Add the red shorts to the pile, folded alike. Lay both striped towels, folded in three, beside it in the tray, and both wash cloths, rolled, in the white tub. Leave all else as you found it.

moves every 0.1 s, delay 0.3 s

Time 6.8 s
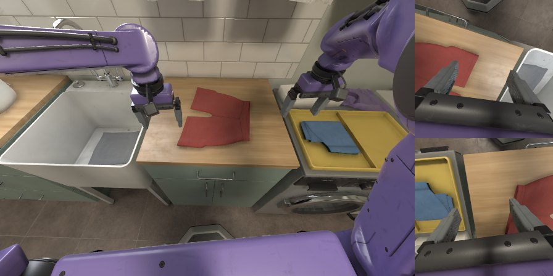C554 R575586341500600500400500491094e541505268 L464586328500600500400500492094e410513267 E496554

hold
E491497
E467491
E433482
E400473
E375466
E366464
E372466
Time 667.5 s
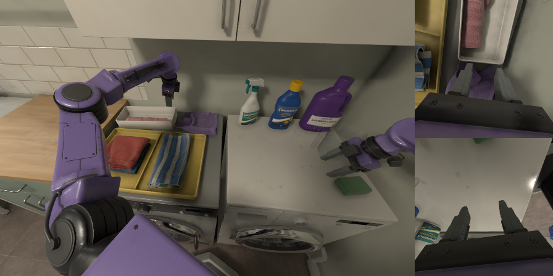C546 R608615327464592517490514401056e616553235 L455604415484596522505479598047e422550330 E532546

L552510484496504494503e518501506
L549512484496503495500e521503508
L547515485495502496500e524504508
L544518486495500497500e525505507
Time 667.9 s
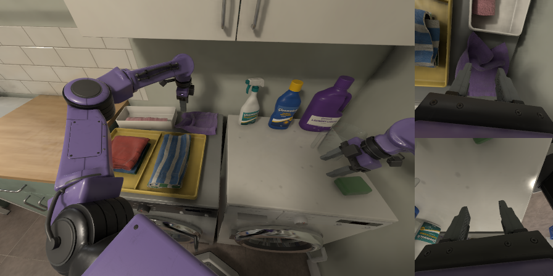C546 R608615327464592517490514401056e616553235 L474606409493598518509482598050e429549332 E532546

L543521487495500497500
L541524487496500497500
L538526488496501497503
L532524490496501497500
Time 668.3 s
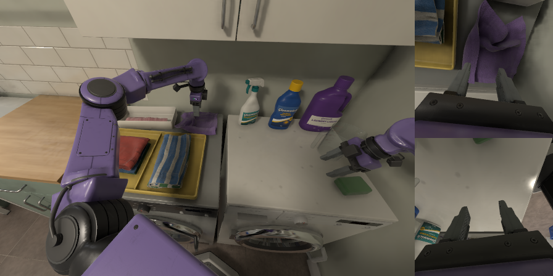C546 R608615327464592517490514401056e616553235 L489611404497599513510487599050e437550335 E532546

L525519493
L515512496498500499500
hold
hold
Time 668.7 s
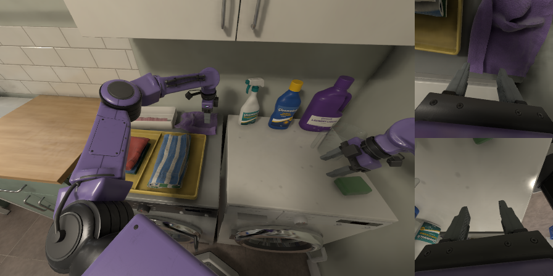C546 R608615327464592517490514401056e615553235 L501620401500600508510492599053e444553336 E532546

hold
hold
L501505498
L502510497500500500506
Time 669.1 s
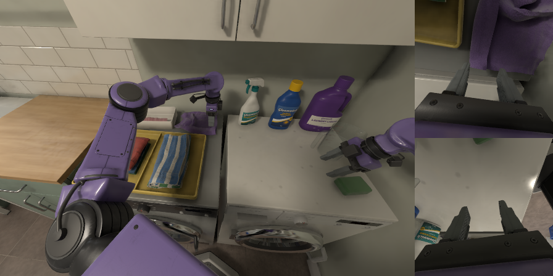C546 R608615327464592517490514401056e616553235 L504622400500600507510493599053e446554337 E532546

L503518495500499500500
L504522495499499500503
L504524496
L503523497500499500500
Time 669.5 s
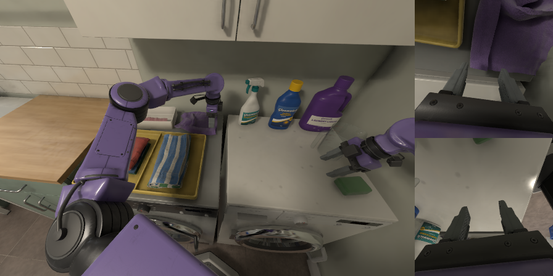C546 R608615327464592517490514401056e616553235 L505625399500600507510493599059e446554337 E532546

L501521499
L500520499e499511502
L500518500
L500516499
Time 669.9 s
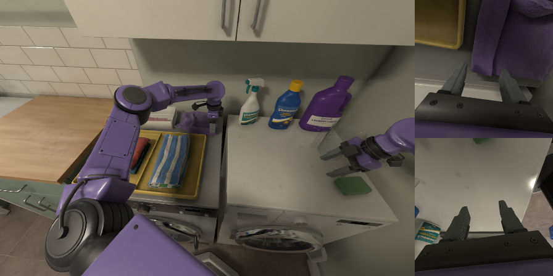C546 R608615327464592517490514401056e615553235 L506632398500600507509493599062e447557338 E532546

L499512500
L500509499500500499489
L500505498
L499502497501500500490
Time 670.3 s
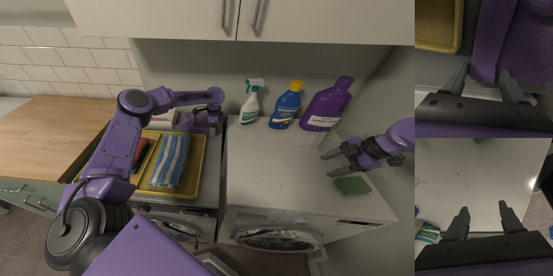C546 R608615327464592517490514401056e616553235 L506638398500600507509493599061e448560338 E532546

L499500496
L499500495501500500490
L500500495500500500500
L500500495499500500490
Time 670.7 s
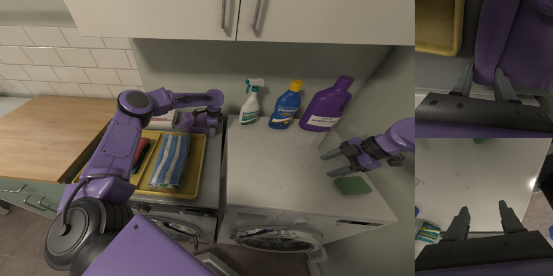C546 R608615327464592517490514401056e616553235 L506639397501600508509492599041e447560338 E532546

L500499496
L499499496499500500490
L499499496500500500490
L499500497500500500503
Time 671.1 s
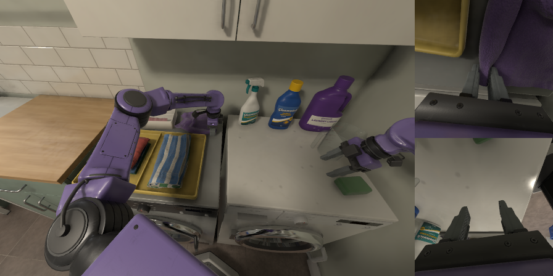C546 R608615327464592517490514401056e616553235 L506639396501600507509493599021e446559338 E532546

L500500498
hold
L500500500500500500493
L500500500500500500493
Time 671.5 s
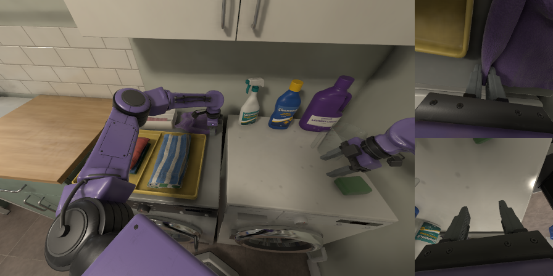C546 R608615327464592517490514401056e616553235 L505639395501600507509493599014e445559338 E532546

hold
hold
hold
hold
hold
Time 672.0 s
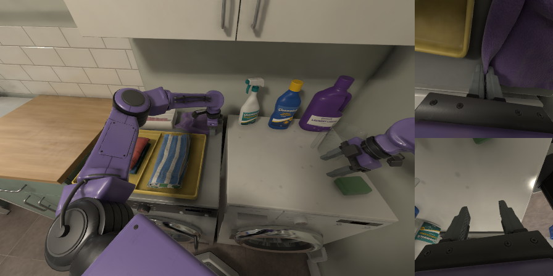C546 R608615327464592517490514401056e616553235 L505639395501600507508493599007e445559338 E532546

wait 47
L500495500501500498500
L500488499503501496500
L499479500504502493500
R500499499 L499472499506502492500
R501498499 L498466500506502490500
R501498499 L498463501507502490500
R502498499 L498460501507503488500e465494490
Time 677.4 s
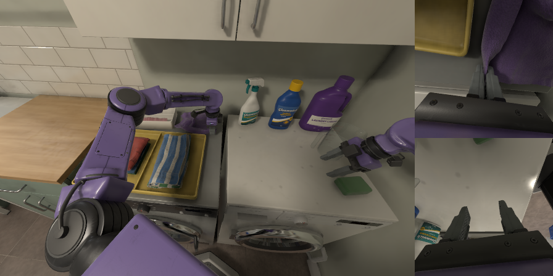C546 R608615327464592517490514401056e616553235 L505634395507599511509488599007e439556337 E532546

R502497498 L498458502508504487500e464497489
R503495498500500499500 L497455502509504485500e461500487
R504492497 L497453502510505483500e460503485
R506490497500500498500 L497450502511506482500
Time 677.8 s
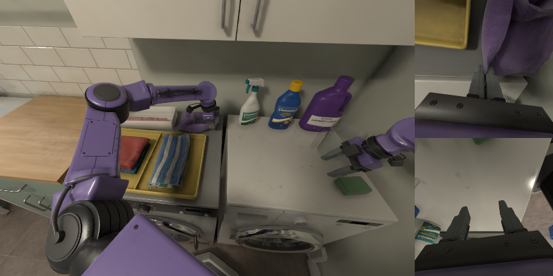C546 R609615326464592517490514401056e616553235 L505623395518597518510480598007e428553334 E532546

R507489496500501498500 L498448502511506481500
R507488496500501497500 L500447501510506482500
R507489495 L502447500509506483500
R508489495500500497500 L504445497508506485500
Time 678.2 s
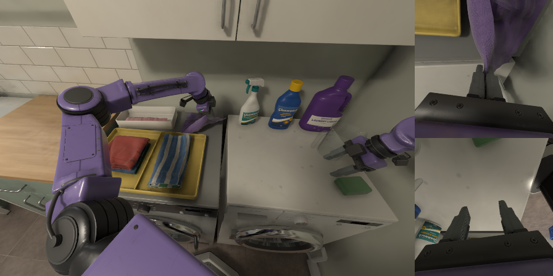C546 R611612325466593517490514401056e616551234 L504605396540587528511465593007e416554328 E532546

R509489494500500497500 L506444494508506486500
R510488494501500497500 L507445490507506487500
R509489493501500497500 L508448487506506488500
R508489494501501497500 L510454484504505490500
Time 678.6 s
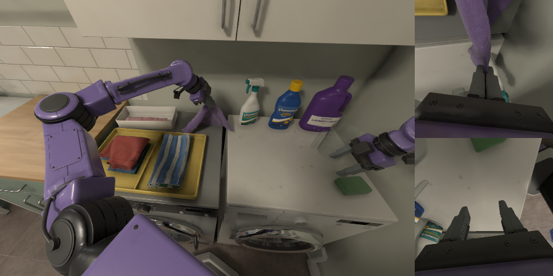C546 R613608324469594517490515402056e616549232 L505587395557575533509454588007e409555324 E532546

R506491494500501497500 L513461482503504493500
R505492495500501497500 L518467477501503496500e502494500
R504492495 L524470472500502498500
R504492496501500498500 L530473467499501499500
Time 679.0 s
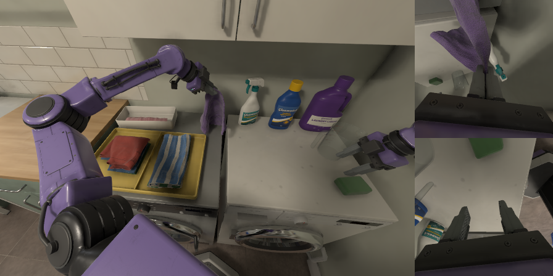C546 R616604322472594518490516402056e616547230 L508571390567566534508448585007e406554322 E532546

R504493496501500498500 L534475463499500499500
R504493496 L538478460498501499500
R503494497500500498500 L539481460
R503495497500500498500 L538486461498501499500
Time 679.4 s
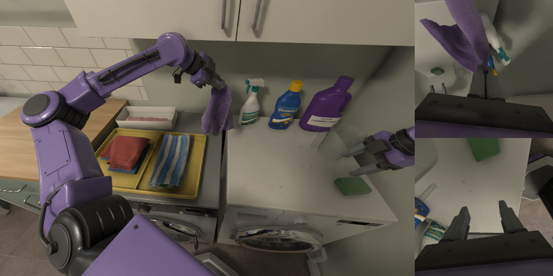C546 R617602320475595519490517402056e617546227 L517562380569565532509448585007e409550323 E532546

R502496498500500498500 L537489463e519483503
R502497498 L535493465499500499500
R502497498500500499500 L534495466
R502498498500500499500 L533498467499500499500
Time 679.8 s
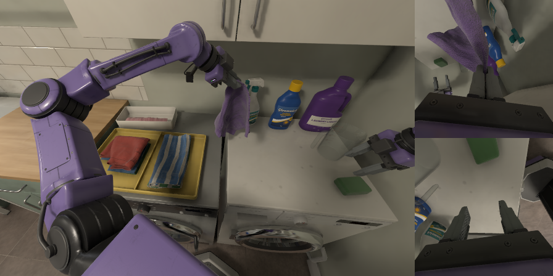C546 R618601320477595519490517402056e617545226 L529556368570565531509450586007e415543324 E532546

R502498498 L533498467
R501498498500501499500 L533499468
R501498498 L533498468499501500500
R501499498500500499500 L533498469
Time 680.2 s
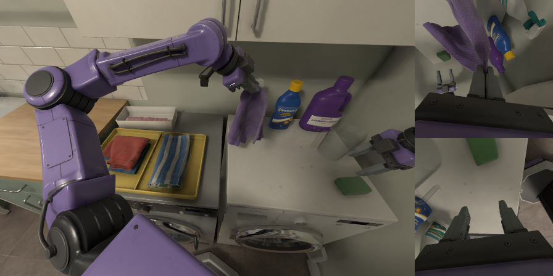C546 R619600319478596519490517402056e617544226 L541555357570565530509451587007e422537324 E532546

R502499498500500499500 L533498469499500500500e528483498
L533499469499500500500
R501499499500500499500 L533500469
R500500499500500499500 L533500470
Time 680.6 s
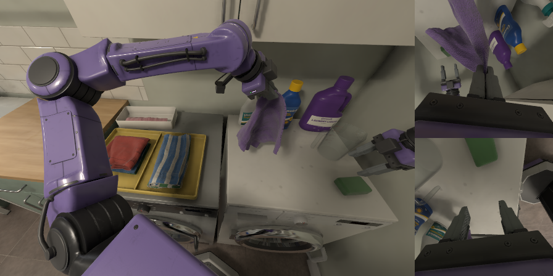C546 R619599318479596519490517402056e617544225 L550555347570565529509451587007e431531323 E532546

R500499499 L532499471499500499500
R500499499500500499500 L528499475
L523499479e522493495
R500500500 L514499487e514497497
